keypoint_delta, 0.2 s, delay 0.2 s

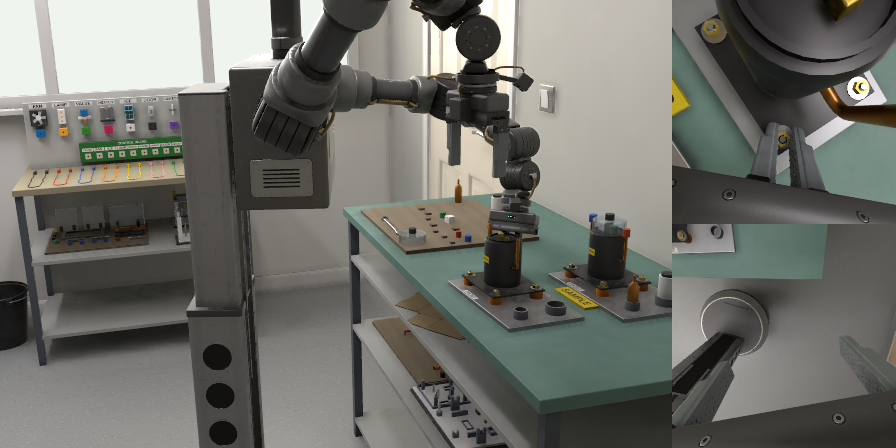R 228 274 1291, 0 100 0, 47 0 -88, 110. L 392 613 1756, -17 94 -31, -88 0 48, 13. Base. Camera 666, -1 28 96, 100 3 0

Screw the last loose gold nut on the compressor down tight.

R500500499499500501499500501 L515500484474501559460500508 B500500500
